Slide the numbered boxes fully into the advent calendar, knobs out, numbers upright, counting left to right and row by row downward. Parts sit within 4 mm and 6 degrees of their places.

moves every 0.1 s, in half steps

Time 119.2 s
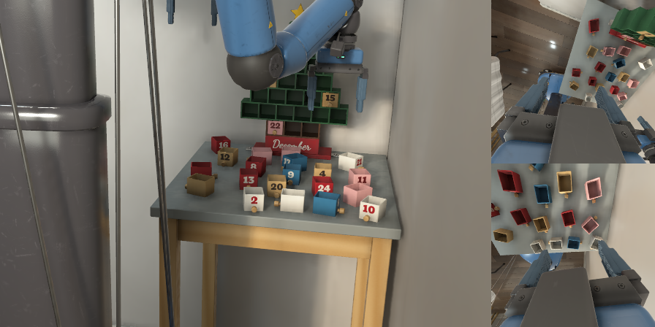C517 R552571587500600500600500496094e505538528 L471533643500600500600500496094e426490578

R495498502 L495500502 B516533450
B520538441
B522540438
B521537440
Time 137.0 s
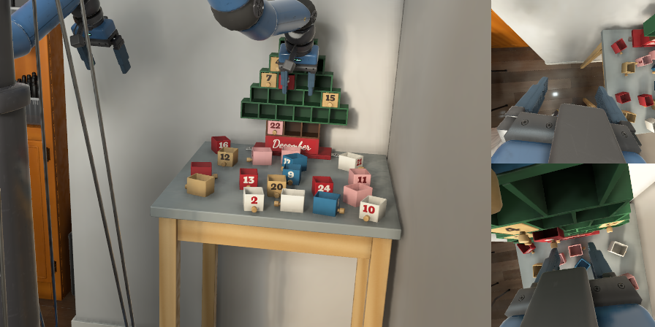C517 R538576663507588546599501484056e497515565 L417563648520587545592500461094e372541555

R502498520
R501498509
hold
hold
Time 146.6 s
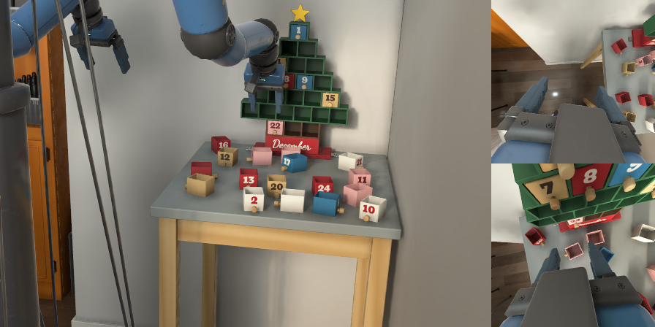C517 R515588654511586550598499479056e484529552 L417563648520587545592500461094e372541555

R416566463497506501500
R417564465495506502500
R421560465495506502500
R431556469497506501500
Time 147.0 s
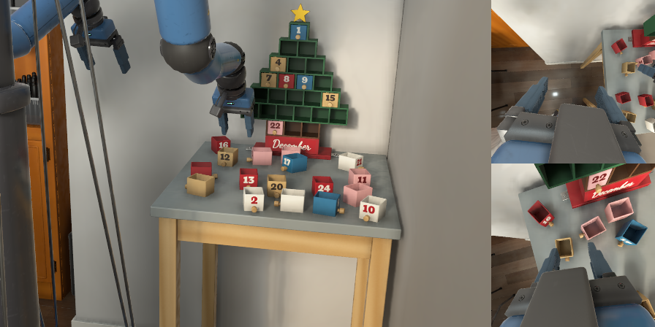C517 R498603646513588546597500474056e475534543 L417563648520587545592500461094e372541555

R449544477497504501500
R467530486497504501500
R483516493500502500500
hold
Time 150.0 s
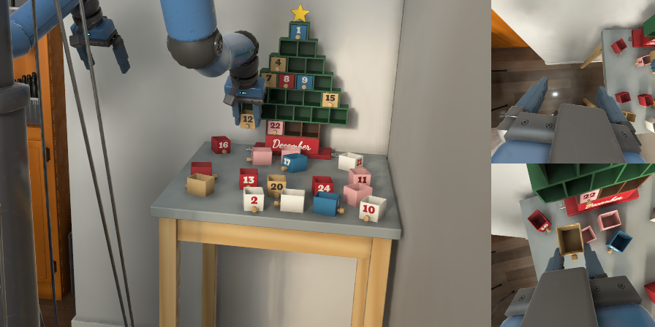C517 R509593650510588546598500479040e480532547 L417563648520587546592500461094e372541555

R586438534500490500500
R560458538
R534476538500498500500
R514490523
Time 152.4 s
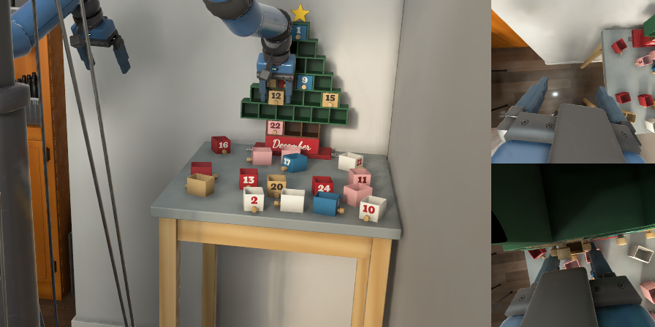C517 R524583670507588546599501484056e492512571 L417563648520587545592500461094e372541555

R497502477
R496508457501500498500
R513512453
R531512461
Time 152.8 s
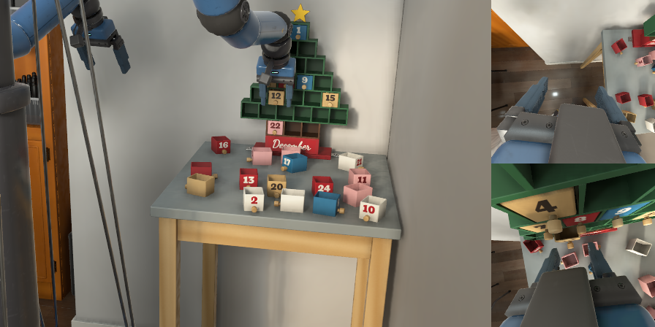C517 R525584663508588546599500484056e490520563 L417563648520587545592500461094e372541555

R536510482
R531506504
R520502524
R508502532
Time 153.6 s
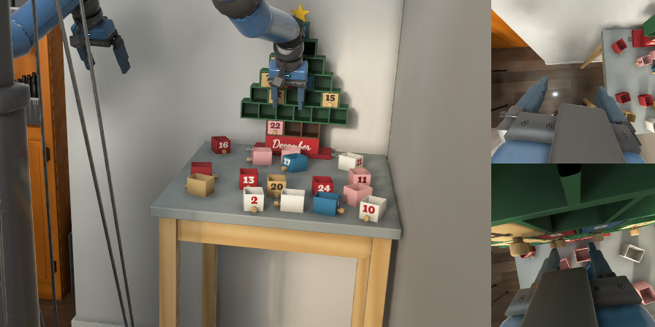C517 R532586666507588546599500485056e496511570 L417563648520587545592500461094e372541555

R501498503
hold
R498500499500498500500
R484502476500486500500
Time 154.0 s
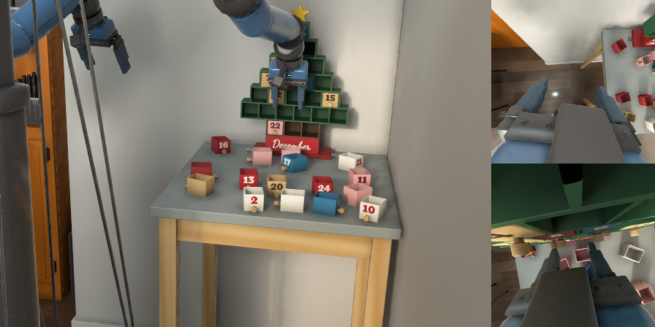C517 R532586666507589546599500486056e496510570 L417563648520587545592500461094e372541555

R465510449500468500500
R435524427500438500500
R413534418498412499500
R406542413498400499500
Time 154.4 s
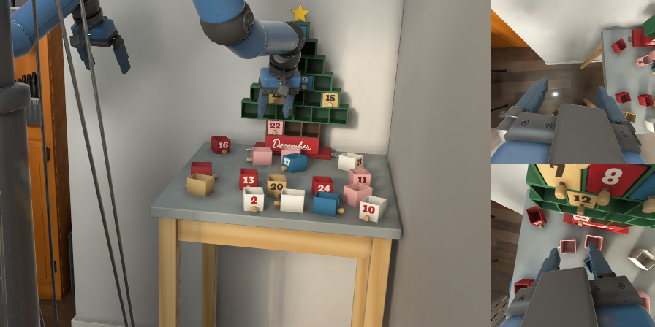C517 R522590654491589545598500521056e492524556 L417563648520587545592500461094e372541555

R406544413498398499500
R404544412496398498500
R407544411496398498500
R413542414498402499500
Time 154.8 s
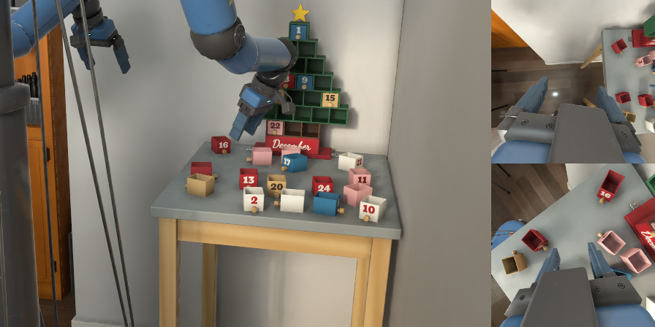C517 R499600632462590521547499588056e488529550 L417563648520587545592500461094e372541555

R423536420498412499500
R444530437498434499500
R465522459498456499500
R483514480500478500500
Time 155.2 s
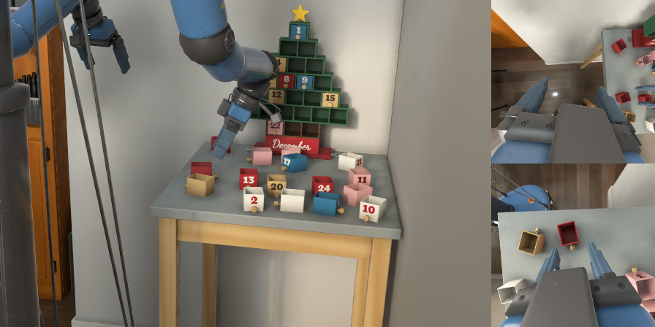C517 R487607618458591499497500600056e483531548 L417563648520587545592500461094e372541555

R495504496500494500500
R500500500
hold
R498504499
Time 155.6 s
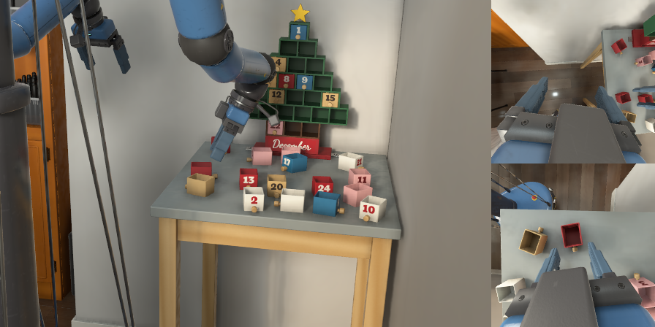C517 R486608618458591497494500600056e483531548 L417563648520587545592500461094e372541555

R494530500
R491556501
R492552499500502500500
R496534500
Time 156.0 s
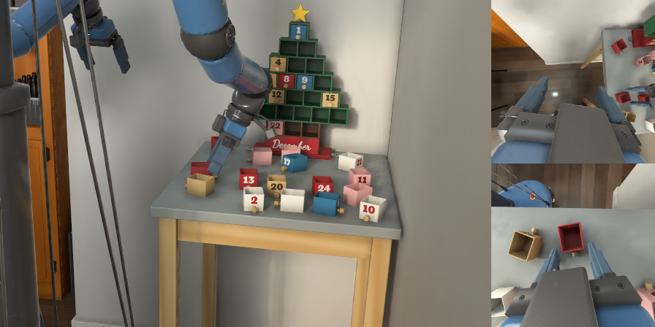C517 R484617617458591497494500600056e484529552 L417563648520587545592500461094e372541555

R496518498
hold
R500498500
hold
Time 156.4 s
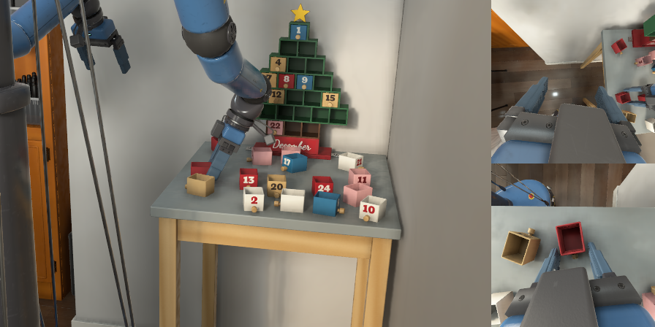C517 R484620617458591498495500600056e484528553 L417563648520587545592500461094e372541555

R500498500500500500478
R500500500
hold
hold
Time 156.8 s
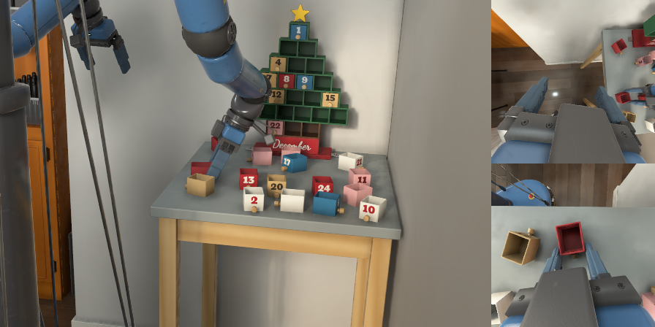C517 R484620617458591498495500600042e484528553 L417563648520587545592500461094e372541555

hold
hold
R500494500
R499470502
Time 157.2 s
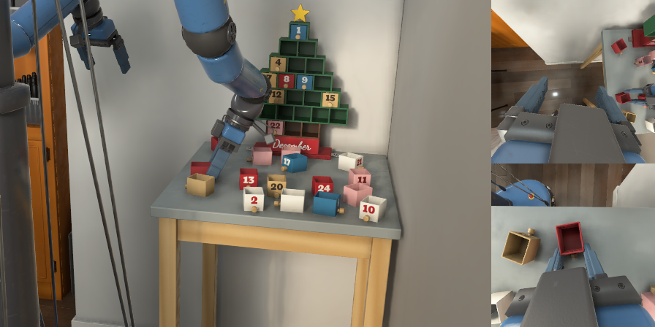C517 R484619617458591498495500600040e484528553 L417563648520587545592500461094e372541555

R503442503500504500500
R519420512500520500500
R537408526500538500500
R557412541499560502500
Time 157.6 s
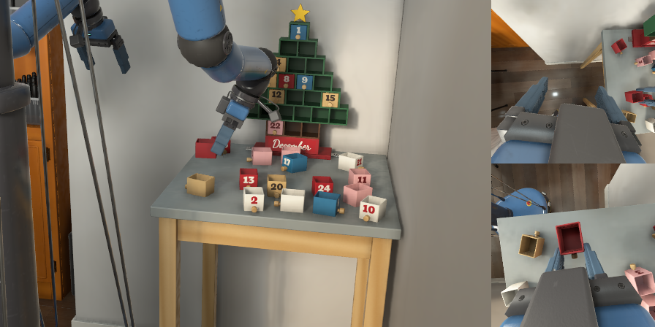C517 R488603621459591505510499599040e483532546 L417563648520587545592500461094e372541555

R572422552499578502500
R582426558500586500500
R584426559500586500500
R584424557500586500500
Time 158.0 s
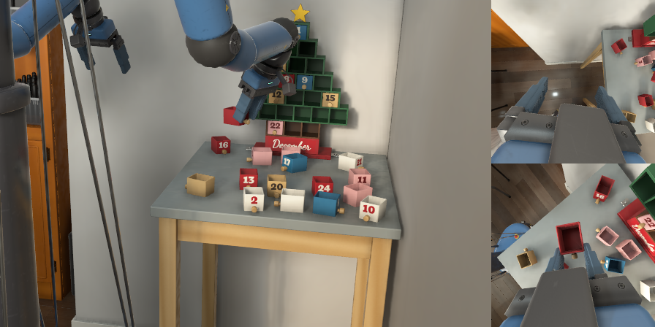C517 R505586633469591528567500574040e487531546 L417563648520587545592500461094e372541555

R585424555500586500500
R586426553500584500500
R586426553500584500500
R578436552500576500500
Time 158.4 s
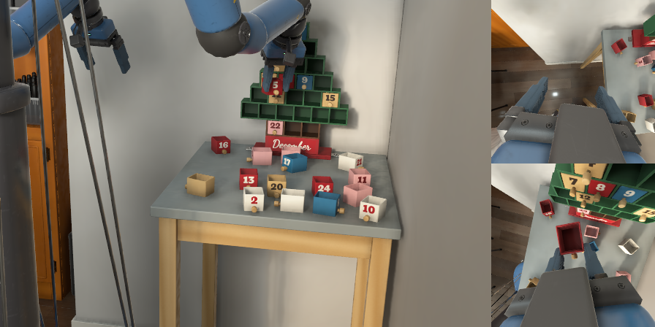C517 R524569646492591541598500518040e491527552 L417563648520587546592500461094e372541555

R565446551501564498500
R543464546501540498500
R522482540500520500500
R510494524
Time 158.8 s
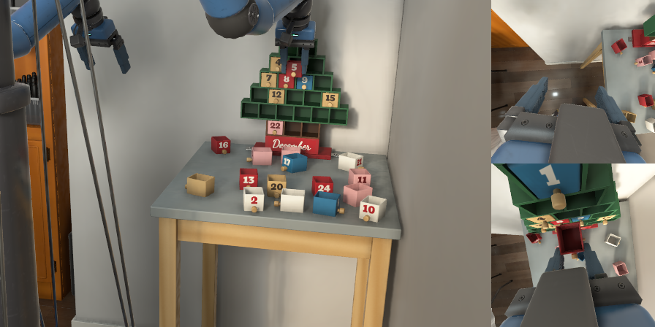C517 R534561657506591541599500485040e495519562 L417563648520587545592500461094e372541555

hold
hold
hold
hold
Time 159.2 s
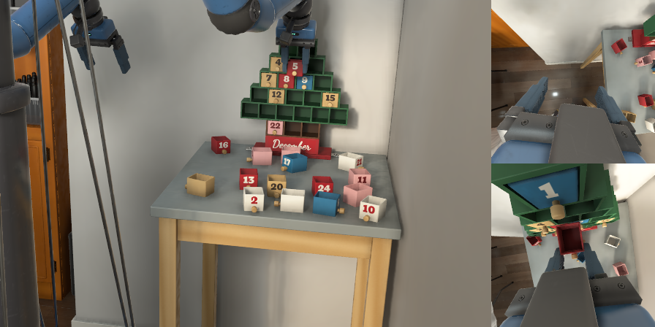C517 R535561658507591542599500484040e495518562 L417563648520587545592500461094e372541555

R500498506
R500496515
R504496526
R506500533
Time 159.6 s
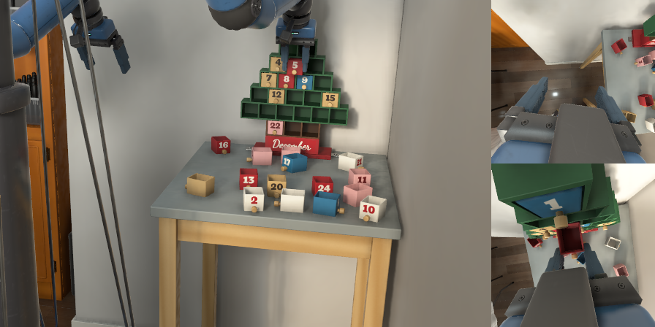C517 R535560661506591541599500485040e496515565 L417563648520587545592500461094e372541555

R506498537
R506498537
R505498524
hold
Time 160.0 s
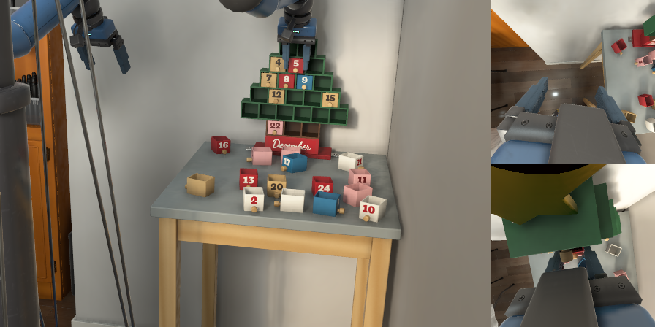C517 R536560668506591541599500485040e498508572 L417563648520587545592500461094e372541555

hold
hold
hold
R498498499500500500516
hold
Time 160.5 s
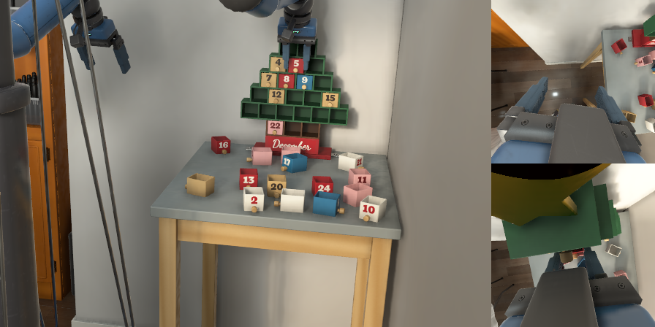C517 R536560668506591541599500485040e498508572 L417563648520587545592500461094e372541555

hold
hold
hold
R500500500
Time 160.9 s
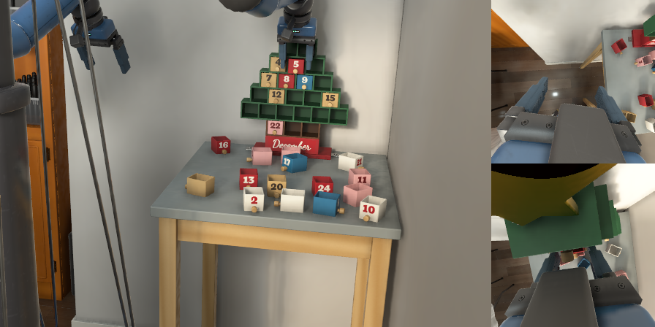C517 R536560668506591541599500485056e498508571 L417563648520587545592500461094e372541555

R500502496
R498504480
R489510463
R472514462
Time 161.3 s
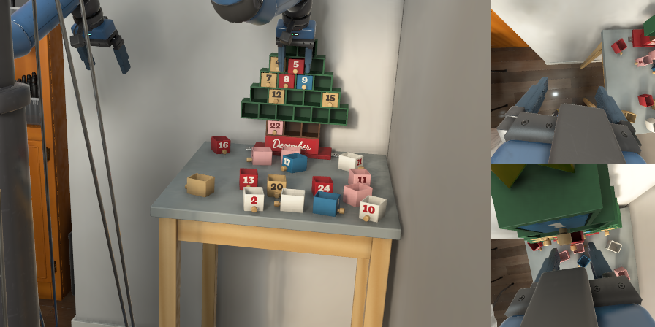C517 R535562663506591541599500485056e496513568 L417563648520587545592500461094e372541555

R456516475
R458512496
R473506513
R491502527
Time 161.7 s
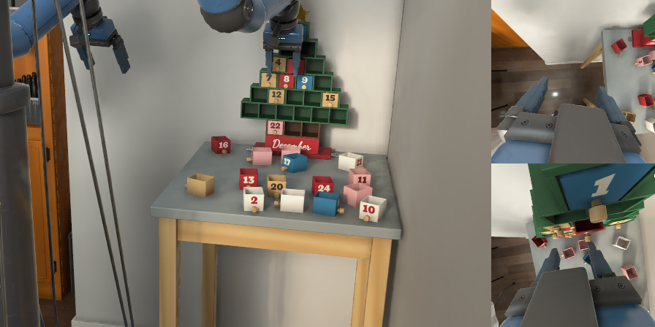C517 R527564663507591542599500485056e492518564 L417563648520587546592500461094e372541555

R502502531
R505500524
R504498512
R500498504
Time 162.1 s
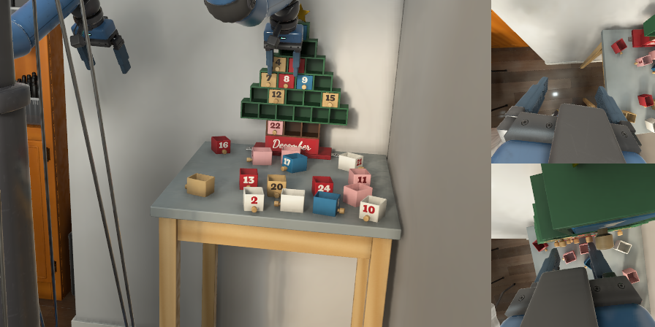C517 R528564667506591541599500484056e493513569 L417563648520587545592500461094e372541555

R498498504503500499500
hold
R501500503
R499502497500502500500
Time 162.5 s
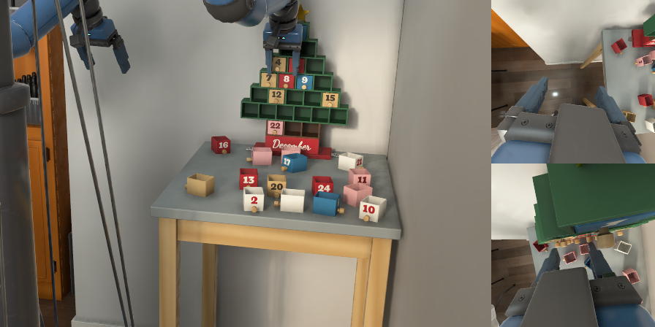C517 R528564667507591542599500484056e493513569 L417563648520587545592500461094e372541555

R487506475500512500500
R471516445500526500500
R449534425503546499500
R433550416503564499500
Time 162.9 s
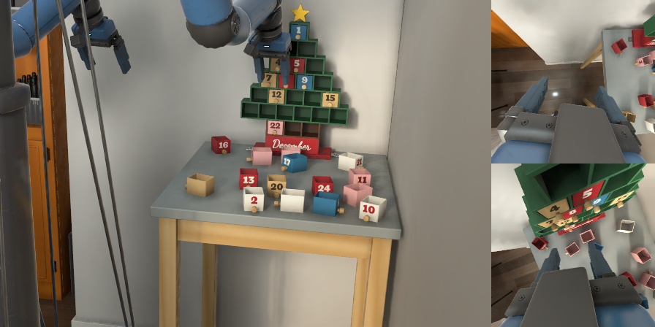C517 R520570654518590539591500458056e485524558 L417563648519587545592500461094e372541555

R427558411503572499500
R426558413501574498500
R426560413500574500500
R428560413500574500500
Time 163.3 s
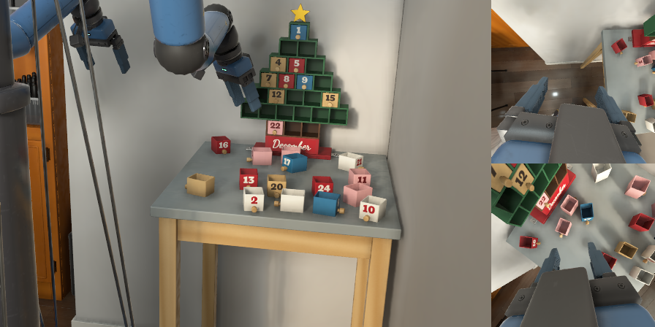C517 R503583634537590524554500416056e472535542 L417563648520587545592500461094e372541555

R427560411501574498500
R423560409501574498500
R423560409501574498500
R423558409500574500500
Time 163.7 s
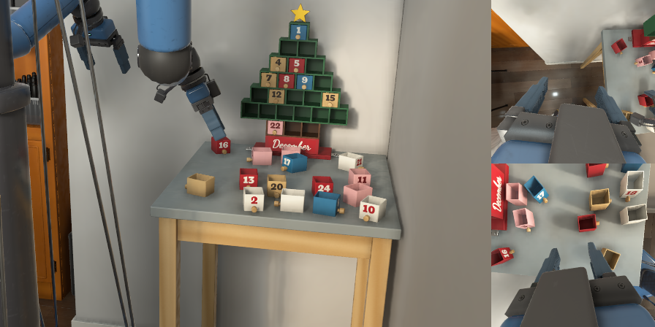C517 R487596614546589500500500400056e466538534 L417563648520587545592500461094e372541555

R423556414500570500500
R429552420498564499500
R445544440498550499500
R463532463499534502500
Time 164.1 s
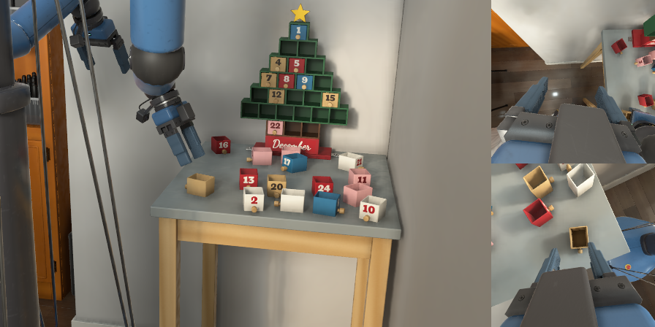C517 R474607598544588481459500409056e463539532 L417563648520587545592500461094e372541555

R484516482499518502500
hold
R500500500
hold
R500504500
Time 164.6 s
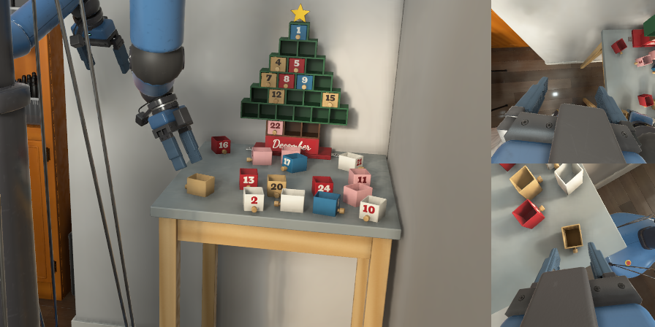C517 R472608597542588478454500411056e462538533 L417563648520587545592500461094e372541555

R505530498
R509556495502502501500
R509552495502504501500
R505534498
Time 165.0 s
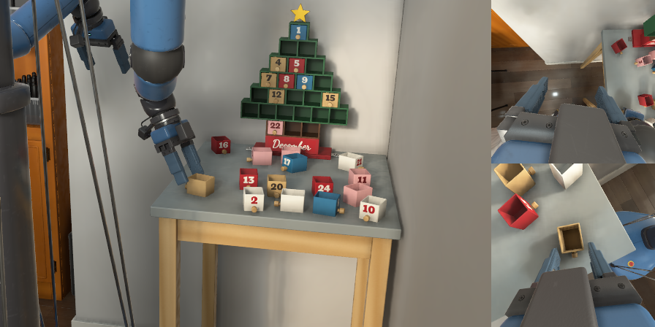C517 R474617596541588478453500412056e462538535 L417563648520587545592500461094e372541555

R502518501
hold
hold
hold
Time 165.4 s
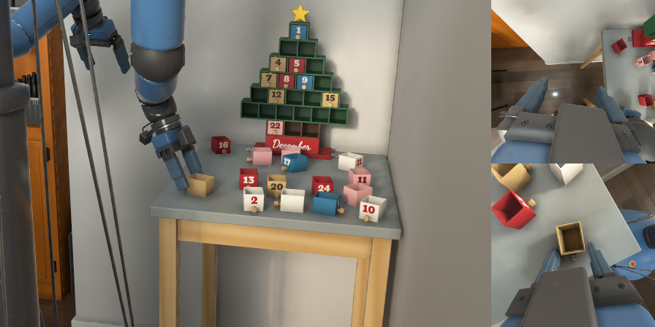C517 R474620596541588478453500412056e462537536 L417563648520587545592500461094e372541555

R501498498500500500478
hold
R500500500
hold
